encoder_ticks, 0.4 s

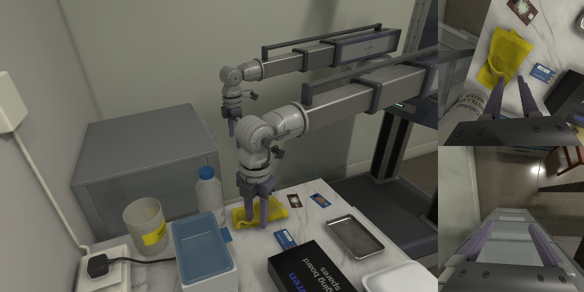R joints -10 112 147 0 -90 10, 699 -60 775, 0 0 -100, 0 100 0, 80. L joints 13 156 180 0 -90 22, 769 333 775, 0 0 -100, -57 82 0, 29. Torso joints 524. Camera 926 761 1267, -17 -84 -52, -96 25 -9
1939,112,147,2048,1023,2157,80,2193,156,180,2048,1025,2300,29,524

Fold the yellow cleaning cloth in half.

1939,111,147,2048,1023,2157,80,2190,157,181,2048,1025,2303,16,524
